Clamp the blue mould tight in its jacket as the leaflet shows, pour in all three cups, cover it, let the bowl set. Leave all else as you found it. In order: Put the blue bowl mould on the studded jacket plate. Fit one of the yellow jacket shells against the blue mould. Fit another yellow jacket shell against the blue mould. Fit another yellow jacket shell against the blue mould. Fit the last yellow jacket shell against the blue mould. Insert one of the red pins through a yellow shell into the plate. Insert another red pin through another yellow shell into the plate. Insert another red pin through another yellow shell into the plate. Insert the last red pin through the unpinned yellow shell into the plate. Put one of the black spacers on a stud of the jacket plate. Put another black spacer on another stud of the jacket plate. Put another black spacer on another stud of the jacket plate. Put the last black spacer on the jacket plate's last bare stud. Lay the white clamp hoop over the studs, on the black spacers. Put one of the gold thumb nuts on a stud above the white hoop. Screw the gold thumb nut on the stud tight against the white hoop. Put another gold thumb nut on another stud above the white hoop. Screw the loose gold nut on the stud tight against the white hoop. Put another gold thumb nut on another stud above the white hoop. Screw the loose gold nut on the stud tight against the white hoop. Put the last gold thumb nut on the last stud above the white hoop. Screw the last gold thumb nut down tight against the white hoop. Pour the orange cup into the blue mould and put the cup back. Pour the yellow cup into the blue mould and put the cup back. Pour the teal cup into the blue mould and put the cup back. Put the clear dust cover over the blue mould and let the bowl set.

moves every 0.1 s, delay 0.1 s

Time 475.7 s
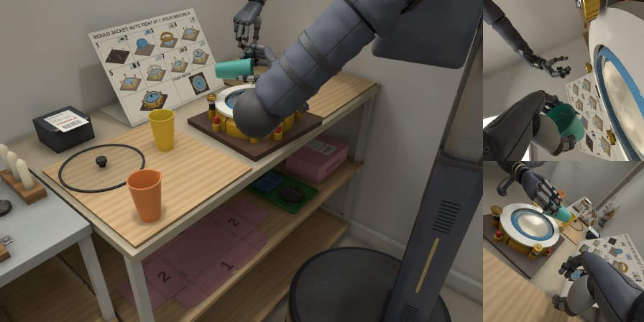C535 R505608584500600500439500421041t514519624i524574625m506575625r490540566l479539560e592555583 L498606519405520525482531407046t516484624i521423625m504423625r488426621l472396602e505587413

hold
Lt501486498m500504499
hold
hold
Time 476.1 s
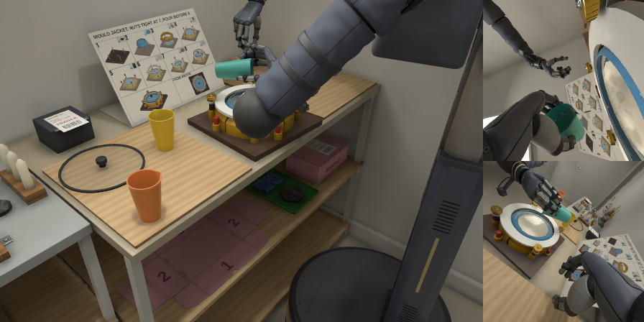C535 R505608584500600500439500421041t514519624i524574625m506575625r490540566l479539560e592555583 L498606519405520525482531407046t516484624i521423625m504423625r488426621l472396602e505587413

hold
hold
hold
hold
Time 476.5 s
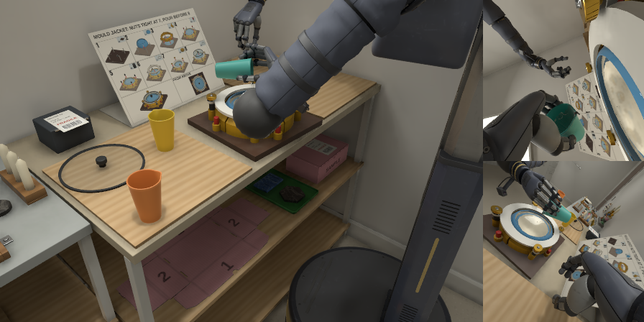C535 R505608584500600500439500421041t514519624i524574625m506575625r490540566l479539560e592555583 L498606519405520525482531407046t516484624i521423625m504424625r488426621l472396602e505587413

hold
hold
hold
hold
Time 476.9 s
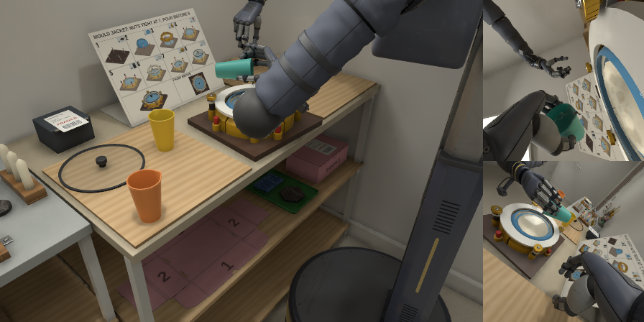C535 R505608584500600500439500421041t514519624i524574625m506575625r490540566l479539560e592555583 L498606519405520525482531407046t516484624i521423625m504424625r488426621l472396602e505587413

hold
hold
hold
hold
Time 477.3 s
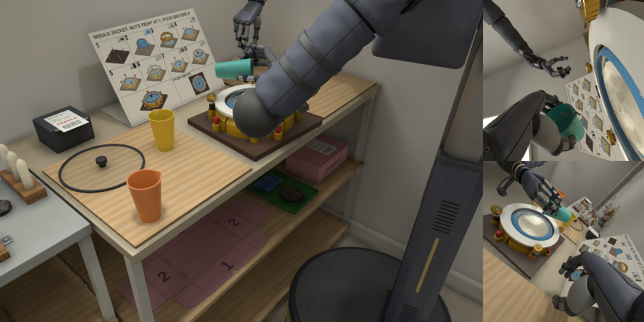C535 R505608584500600500439500421041t514519624i524574625m506575625r490540566l479539560e592555583 L498606519405520525482531407046t516484624i521423625m504424625r488426621l472396602e505587413

hold
hold
L504497499500500504500t500487498
L508495497501500508500
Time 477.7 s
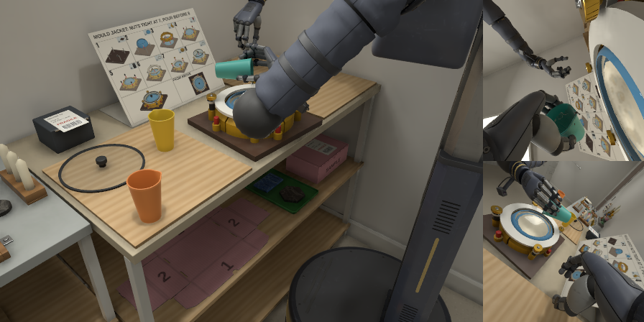C535 R505608584500600500439500421041t514519624i524574625m506575625r490540566l479539560e592555583 L498606519405520525482531407046t516484624i521423625m504424625r488426621l472396602e505587413

L512493496501500511500
L513493495501500513500
L513493495502500513500e502502504
L512493496502500512500
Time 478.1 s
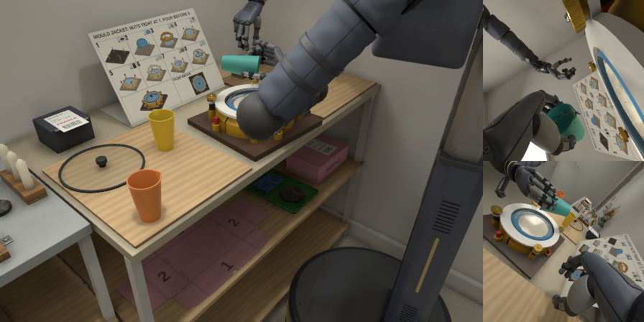C535 R505608584500600500439500421041t514519624i524574625m506575625r490540566l479539560e592555583 L503602517403503525477529407046t516484624i521423625m504424625r488426621l472396602e506588414

L511493497501500512500
L510495496501500511500
L507497497501500509500
L504499499501500507500
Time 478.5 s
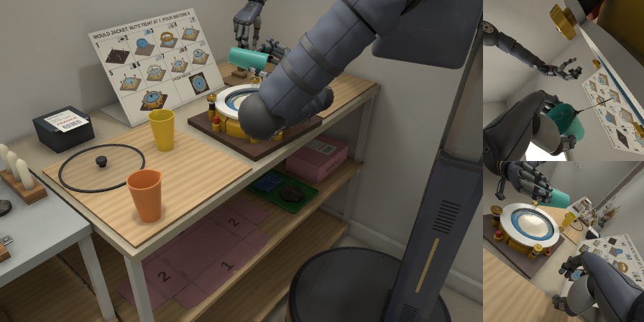C535 R505608584500600500439500421041t514519624i524574625m506575625r490540566l479539560e592555583 L508599516404486525472527408046t516484624i521423625m504424625r488426621l472396602e507589415

L502500500500500505500
L501500500500500504500
hold
L500500500500499501500
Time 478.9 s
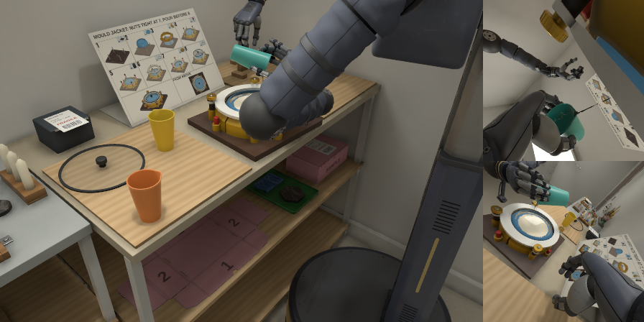C535 R505608584500600500439500421041t514519624i524574625m506575625r490540566l479539560e592555583 L509599516406479525470525408046t516484624i521423625m504424625r488426621l472396602e508589416

L500500500500499501500
hold
hold
hold
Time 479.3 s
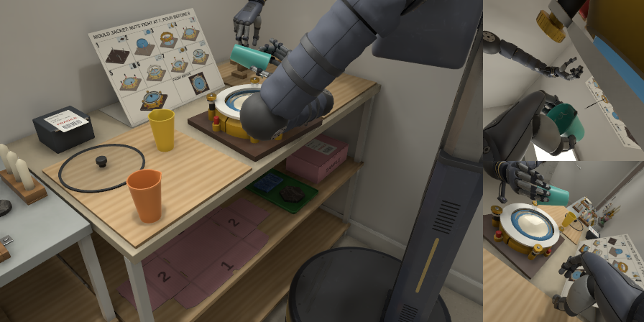C535 R505608584500600500439500421041t514519624i524574625m506575625r490540566l479539560e592555583 L509599516406478524471525408046t516484624i521423625m504424625r488426621l472396602e508589416

hold
hold
hold
hold
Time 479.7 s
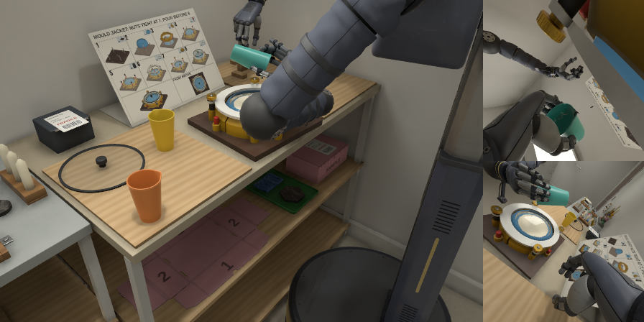C535 R505608584500600500439500421041t514519624i524574625m506575625r490540566l479539560e592555583 L509599516406478524471525408046t516484624i521423625m504424625r488426621l472396602e508589416

hold
hold
hold
hold
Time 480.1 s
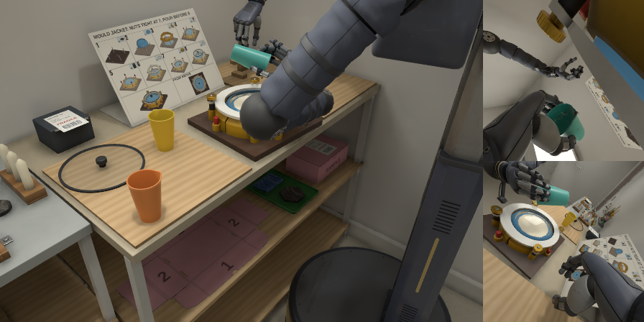C535 R505608584500600500439500421041t514519624i524574625m506575625r490540566l479539560e592555583 L509599516406478524471525408046t516484624i521423625m504424625r488426621l472396602e508589416

hold
hold
hold
hold
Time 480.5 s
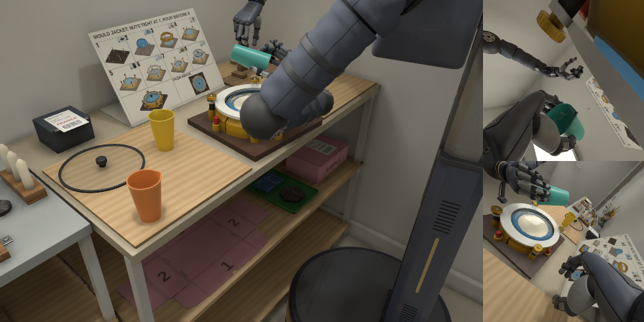C535 R505608584500600500439500421041t514519624i524574625m506575625r490540566l479539560e592555583 L509599516406478524471525408046t516484624i521423625m504424625r488426621l472396602e508589416

hold
hold
hold
hold
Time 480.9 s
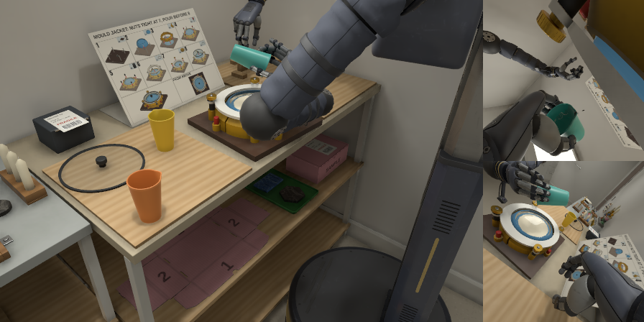C535 R505608584500600500439500421041t514519624i524574625m506575625r490540566l479539560e592555583 L509599516406478524471525408046t516484624i521423625m504424625r488426621l472396602e508589416

hold
hold
hold
hold
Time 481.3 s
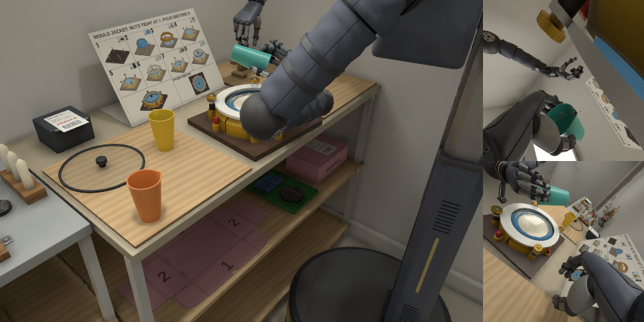C535 R505608584500600500439500421041t514519624i524574625m506575625r490540566l479539560e592555583 L509599516406478524471525408046t516484624i521423625m504424625r488426621l472396602e508589416

hold
hold
hold
hold
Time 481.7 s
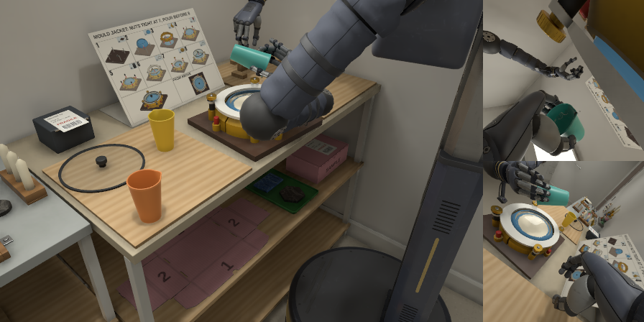C535 R505608584500600500439500421041t514519624i524574625m506575625r490540566l479539560e592555583 L509599516406478524471525408046t516484624i521423625m504424625r488426621l472396602e508589416

hold
hold
hold
hold
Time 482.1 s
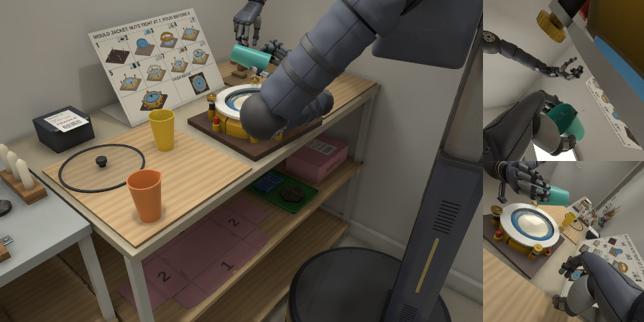C535 R505608584500600500439500421041t514519624i524574625m506575625r490540566l479539560e592555583 L509599516406478524471525408046t516484624i521423625m504424625r488426621l472396602e508589416

hold
hold
hold
hold
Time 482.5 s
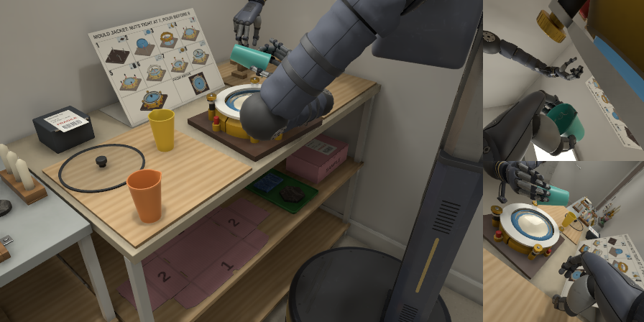C535 R505608584500600500439500421041t514519624i524574625m506575625r490540566l479539560e592555583 L509599516406478524471525408046t516484624i521423625m504424625r488426621l472396602e508589416

hold
hold
hold
hold
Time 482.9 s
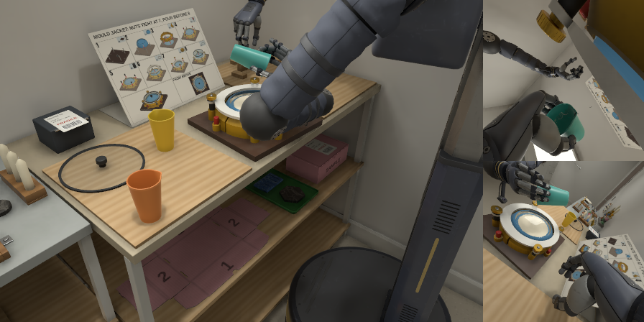C535 R505608584500600500439500421041t514519624i524574625m506575625r490540566l479539560e592555583 L509599516406478524471525408046t516484624i521423625m504424625r488426621l472396602e508589416

hold
hold
hold
L498498500500500496500t500488499i500508499m500503500
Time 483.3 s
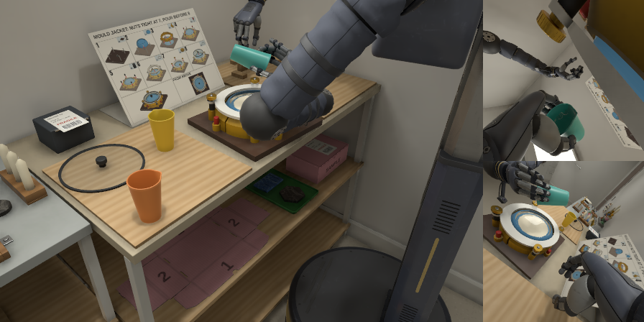C535 R505608584500600500439500421041t514519624i524574625m506575625r490540566l479539560e592555583 L509599516406478524471525408046t516484624i521423625m504424625r488426621l472396602e508589416

L495497501499500492500t500489499
L492497502499501487500
L490496503499501483500e493494496
L489495503498500481500
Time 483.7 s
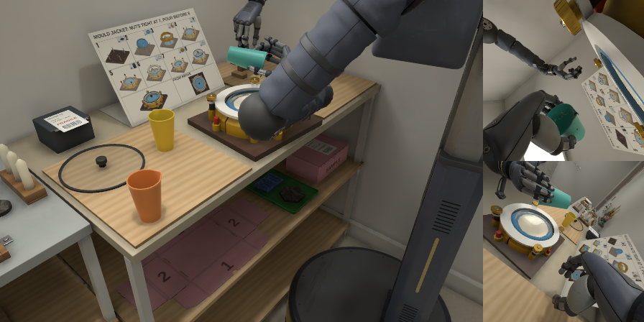C535 R505608584500600500439500421041t514519624i524574625m506575625r490540566l479539560e592555583 L506598516403493525474528408046t516484624i521423626m504423626r488426621l472396602e507589415

L489495504498500481500
L488497504498500482500
L489497503498500482500
L490497503498500481500
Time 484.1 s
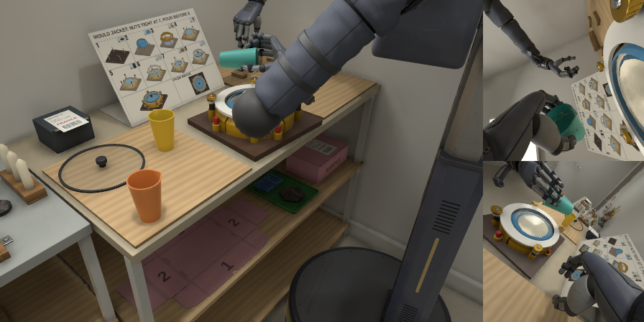C535 R505608584500600500439500421041t514519624i524574625m506575625r490540566l479539560e592555583 L501598518405521525482531406046t516484624i521423626m504423626r488426621l472396602e504586413

L490498503498500481500e491491499
L490500502499500482500e490490499
L491500502499500483500
L488501501500498486500
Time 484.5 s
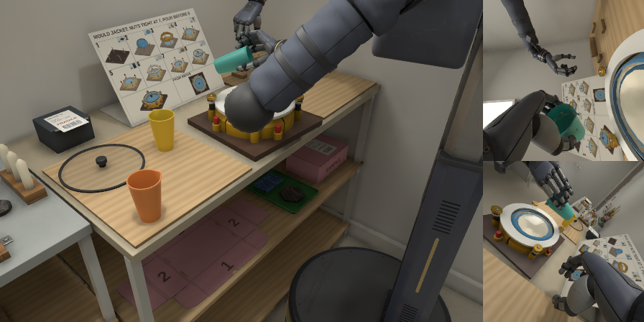C535 R505608584500600500439500421041t514519624i524574625m506575625r490540566l479539560e592555583 L497599519415547524491532406046t516484624i521423626m504423626r488426621l472396602e501583412

L484502499502495489500
L477505497504493489500
L472506496505491487500
L468507495505490486500
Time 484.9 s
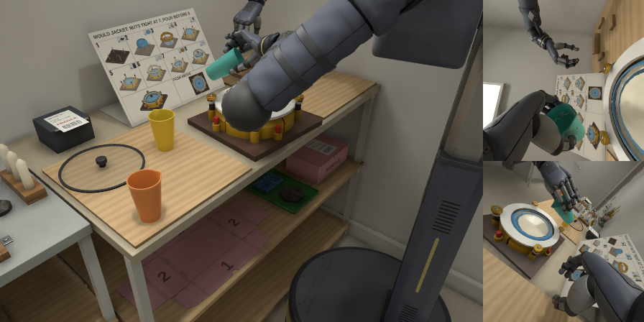C535 R505608584500600500439500421041t514519624i524574625m506575625r490540566l479539560e592555583 L489601519424562519505536407046t516484624i521423626m504423626r488426621l472396602e500582411

L468507495505490486500
L468506495505490486500e496495497
L468506495505490486500
L467506495505490486500
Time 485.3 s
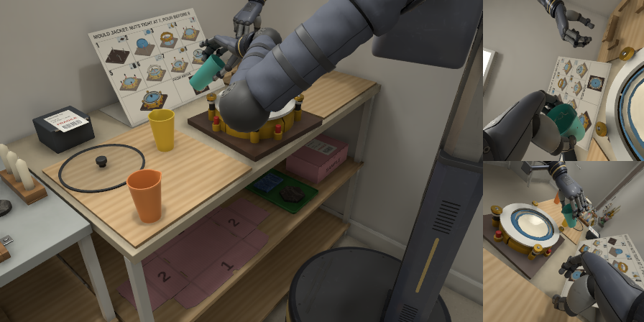C535 R505608584500600500439500421041t514519624i524574625m506575625r490540566l479539560e592555583 L476604516436576514528539412046t516484624i521423626m504423626r488426621l472396602e499581409

L467507495505490485500
L467506496505490485500
L467506495505489486500
L468506495505489486500
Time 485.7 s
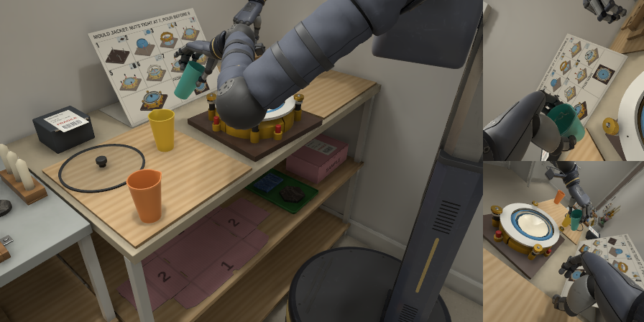C535 R505608584500600500439500421041t514519624i524574625m506575625r490540566l479539560e592555583 L462608514453588511549536421046t516484624i521423626m504423626r488426621l472396602e497579409

L468507495505490486500
L467507495505490486500e493492505
L467507495505490486500
L467507495505490486500
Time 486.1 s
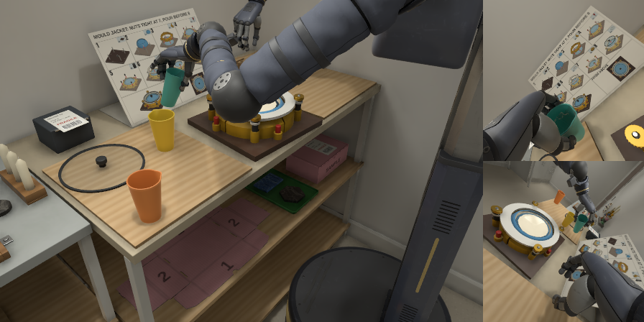C535 R505608584500600500439500421041t514519624i524574625m506575625r490540566l479539560e592555583 L448611512471595512568529433046t516484624i521423626m504423626r488426621l472396602e495577411

L468508494505490486500
L468508495505490486500
L469509495505490486500
L474512495504491488500
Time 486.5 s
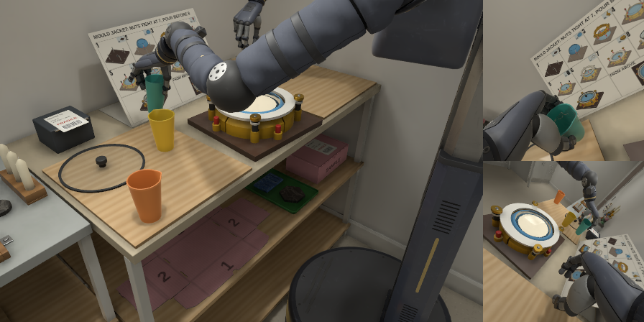C535 R505608584500600500439500421041t514519624i524574625m506575625r490540566l479539560e592555583 L434615510491598516583516446046t516484624i521423626m504423626r488426621l472396602e493574415

L481517496503494491500
L489521498502497496500
L495521499
L499513499
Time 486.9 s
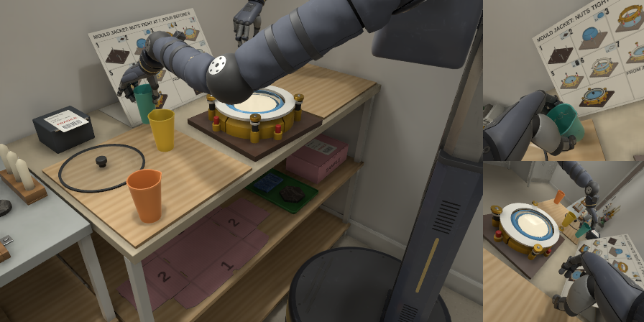C535 R505608584500600500439500421041t514519624i524574625m506575625r490540566l479539560e592555583 L427623509501598520588508453046t516484624i521423626m504423626r488426621l472396602e493572421

L500504499
Lt502489498i499508499m501503499
L500500500500499500500
L500500500
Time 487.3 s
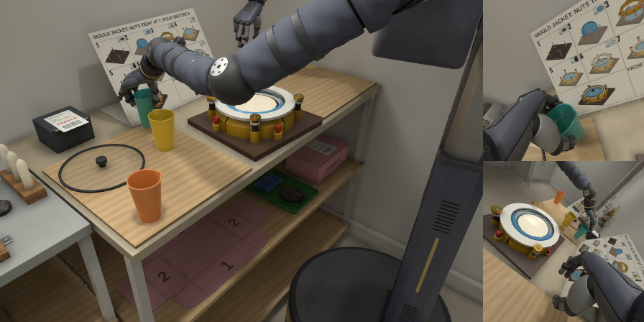C535 R505608584500600500439500421041t514519624i524574625m506575625r490540566l479539560e592555583 L427625509500598520588509453046t516485624i521423626m504423625r488426621l472396602e494573422

hold
hold
hold
hold
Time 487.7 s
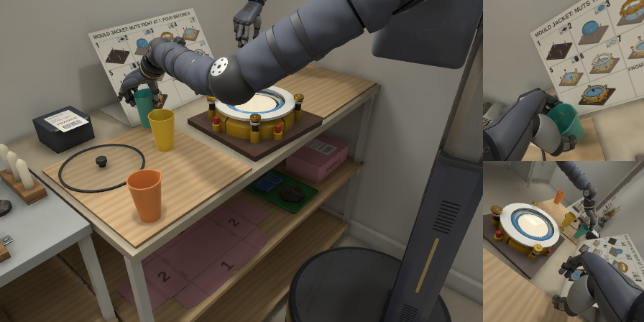C535 R505608584500600500439500421041t514519624i524574625m506575625r490540566l479539560e592555583 L427626509500598520588509454046t517485624i521423626m504423625r488426621l472396602e494573422

hold
hold
Lt499489499
hold
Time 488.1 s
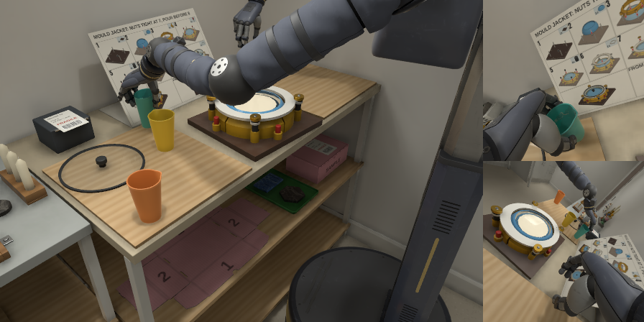C535 R505608584500600500439500421041t514519624i524574625m506575625r490540566l479539560e591555583 L427626509500598520588509454047t517485624i521423626m504423625r488426621l472396602e494573422

hold
hold
hold
hold
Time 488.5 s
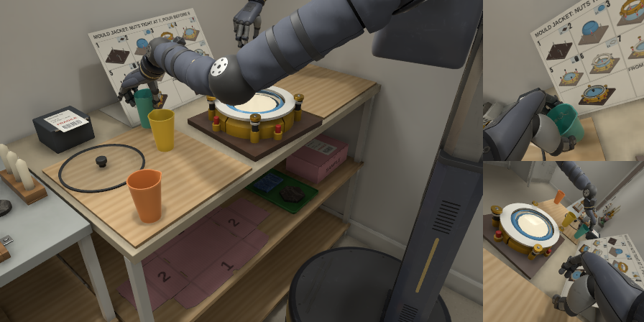C535 R505608584500600500439500421041t514519624i524574625m506575625r490540566l479539560e592555583 L427626509500598520588509454047t516485624i521423626m504423625r488426621l472396602e494573422

hold
hold
hold
Lt502488499i500507499
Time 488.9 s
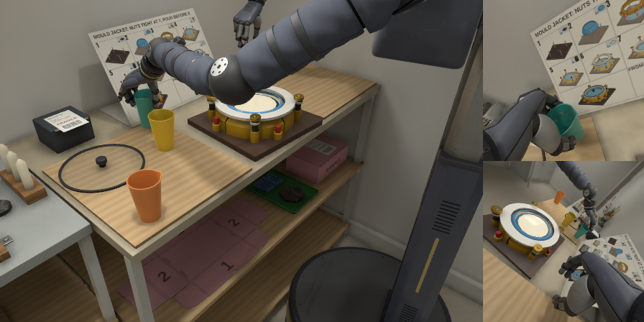C535 R505608584500600500439500421041t514519624i524574625m506575625r490540566l479539560e592555583 L427626509500598520588509454047t516485624i521423626m504423625r488426621l472396602e494573422

hold
hold
hold
hold
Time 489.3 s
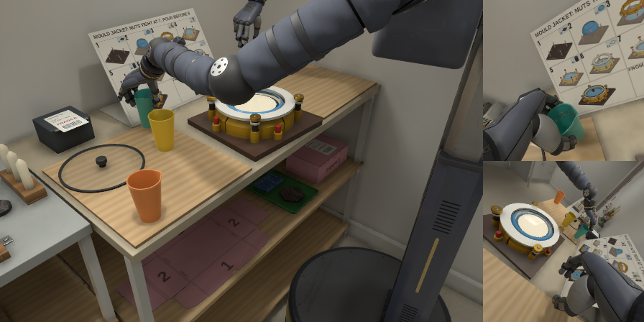C535 R505608584500600500439500421041t514519624i524574625m506575625r490540566l479539560e592555583 L427626509500598520588509454047t517485625i521423626m504423625r488426621l472396602e494573422

hold
hold
hold
hold
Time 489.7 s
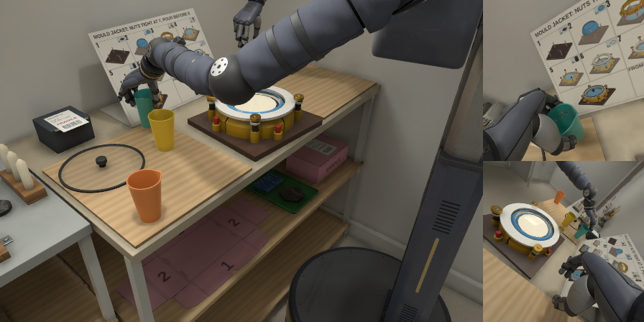C535 R505608584500600500439500421041t514519624i524574625m506575625r490540566l479539560e592555583 L427626509500598520588509454047t517485625i521423626m504423625r488426621l472396602e494573422

L500503500
L500507500t500491499i499506499m500502500
L500509500t500497500i500502500m500501500
L500508500t500501500i500499500m500499500r500499500
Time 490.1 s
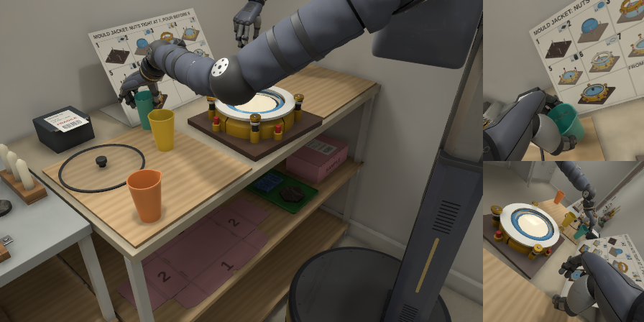C535 R505608584500600500439500421041t514519624i524574625m506575625r490540566l479539560e592555583 L427628509500598520588509454047t517485625i521423626m504423625r488426621l472396602e494574422

L501505500t500502500i500498500m500498500r500498500
Lt500503500i500497500m500497500r500496500
Lt500504500i500496500m500496500r500495500
Lt499512500i500488500m500488500r500485501
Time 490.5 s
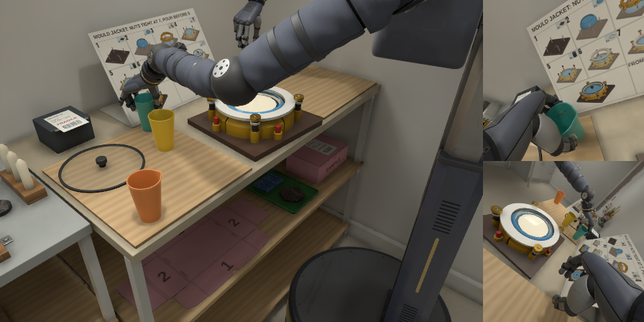C535 R505608584500600500439500421041t514519624i524574625m506575625r490540566l479539560e592555583 L427629509500598520588509454053t517488625i521419626m504420625r488423621l472396602e495574423

Lt499516500i500484500m500483500r500481500
Lt499512500r500484500
hold
Lr500497500
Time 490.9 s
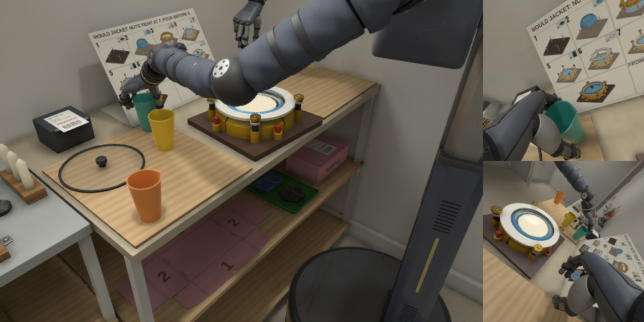C535 R505608584500600500439500421041t514519624i524574625m506575625r490540566l479539560e592555583 L427630509500598520588509454085t516503625i521403626m504404626r488404621l472396602e495574423

hold
hold
hold
hold
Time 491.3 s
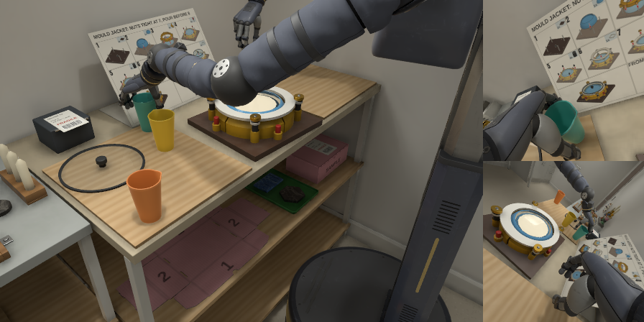C535 R505608584500600500439500421041t514519624i524574625m506575625r490540566l479539560e592555583 L427629509500598520588509454086t515503625i521403626m504403625r488403621l472396602e495574423

hold
hold
Ll500501501
Ll500503501
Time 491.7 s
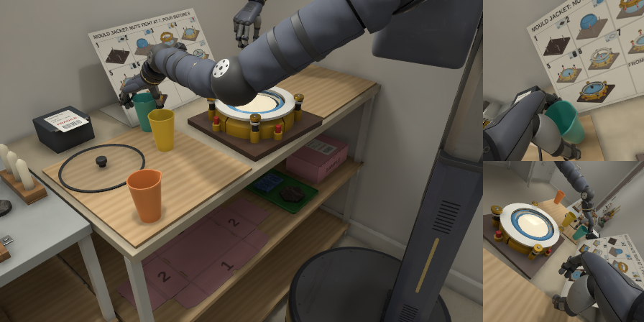C535 R505608584500600500439500421041t514519624i524574625m506575625r490540566l479539560e592555583 L427629509500598520588509454086t515503625i521403626m504403625r488403621l472396602e495574423

Ll500504502
Ll500503502
L500498500l499501501
L500489500
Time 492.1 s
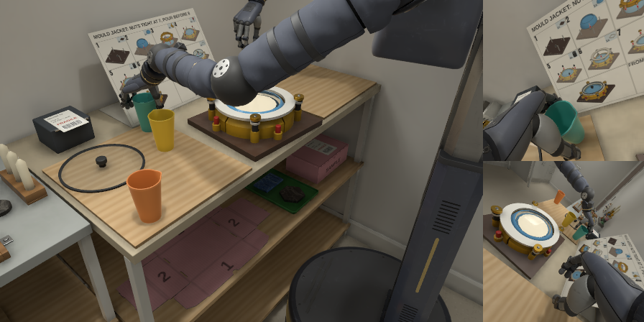C535 R505608584500600500439500421041t514519624i524574625m506575625r490540566l479539560e592555583 L427629509500598520588509454086t515503625i521403626m504403625r488403621l473402606e495574423

L500477500
L500466500e491488492
L499461497t500497500i500503500m500504500r500505500l500504502
L495464489499501500500t500489500i500511500m500512500r500513500l501511503
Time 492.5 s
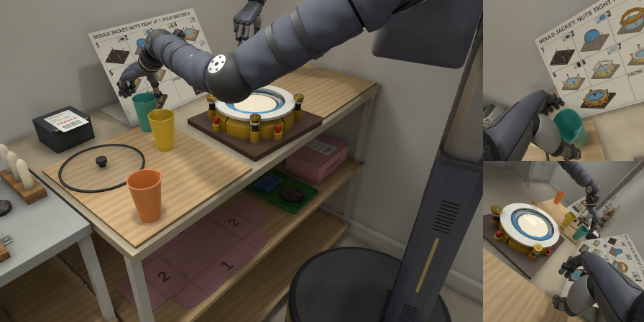C535 R505608584500600500439500421041t514519624i524574625m506575625r490540566l479539560e592555583 L427618509500598520588509454086t515503625i521403626m504403625r488403621l472403606e492572421

L490474478497501500500r500513500l501511503
L485492466496501500500t499490500i500510500m500512500r500512500l500511501
L482509459495502500500t499491500i500510500m500511500r500505500l500505500
L482518456495502500500t500491500i500509500m500505500r500505500l500504500
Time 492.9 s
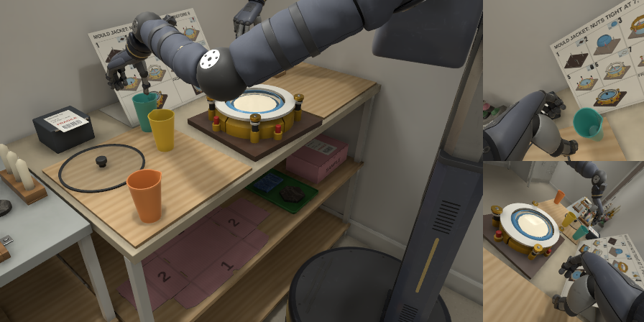C535 R505608584500600500439500421041t514519624i524574625m506575625r490540566l479539560e591555583 L422611498500599515588507452060t515491625i521415626m504417626r488418621l473417609e489567413

L482519456495501500500i500504500m500504500r500504500l500503500
L481520455495501500500t500498500i500502500
L481519456495502500500i500503500
L481519456495502500500t500495499i500505499m500503499
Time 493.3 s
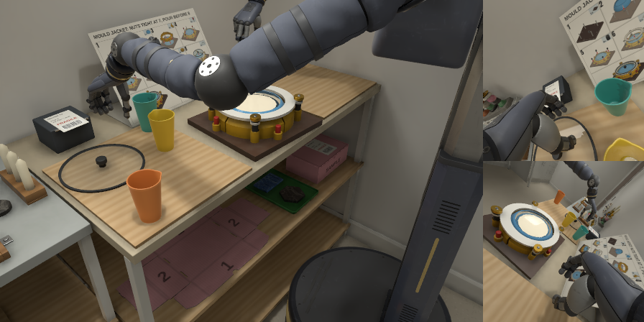C535 R505608584500600500439500421041t514519624i524574625m506575625r490540566l479539560e591555583 L414619478500600507586503450047t515485625i521422626m504422626r488422621l473421609e489567404

L482518459495501500500t500498499i500502499m500501499e499496489
L486515466496501500500i500498500e499496491
L490509477497501501500t500502500m500499500
L495504488
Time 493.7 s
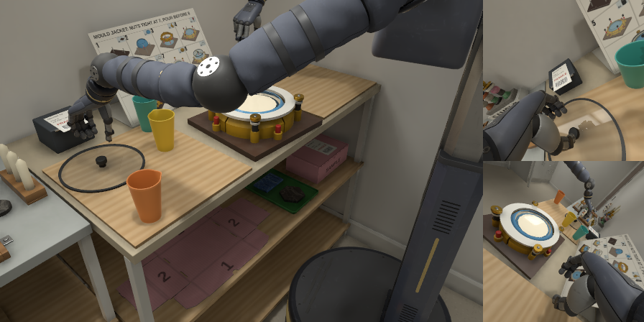C535 R505608584500600500439500421041t514519624i524574625m506575625r490540566l479539560e592555583 L407626462501600501585500448043t515482624i521424625m504424625r488422621l473421609e489566400

hold
hold
hold
hold
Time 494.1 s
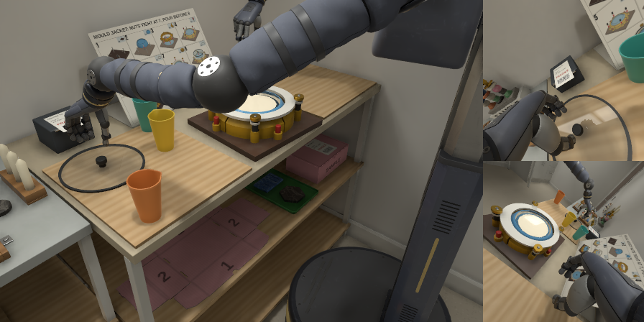C535 R505608584500600500439500421041t514519624i524574625m506575625r490540566l479539560e592555583 L406627460500600500585500448045t515483624i521423626m504423625r488422621l473421609e489566399

hold
hold
L501510500
L501519499
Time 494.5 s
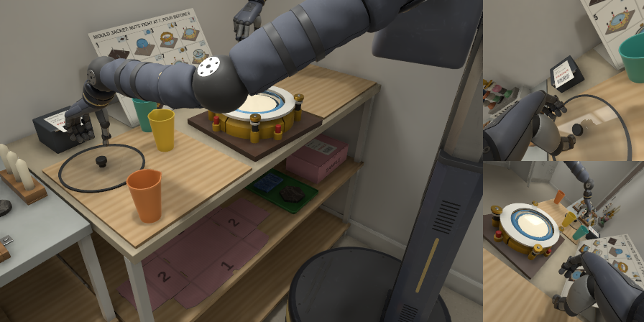C535 R505608584500600500439500421041t514519624i524574625m506575625r490540566l479539560e592555583 L406627460500600500585500448045t515483624i521423626m504423625r488422621l473421609e489566399

L501526499
L500527499t500496501i500505500m500503501r500504500l500504500
L500523500t500495501m500504501r500505500l500505500
L500516500t500495500i500506500m500505500r500505500l500505500
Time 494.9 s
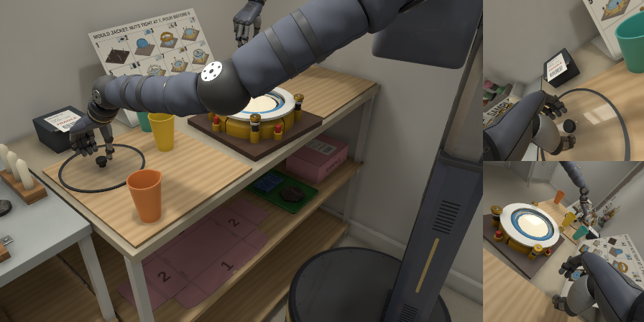C535 R505608584500600500439500421041t514519624i524574625m506575625r490540566l479539560e592555583 L406638459500600500585500448042t515482625i521425626m504425625r488424621l472423609e490569403

L500509500t500494500i500506500m500506500r500505500l500505500
Lt500494500i500506500m500506500r500505500l500505500
Lt500495500i500506500m500505500r500505500l500505500
Lt500495500i500506500m500506500r500505500l500505500
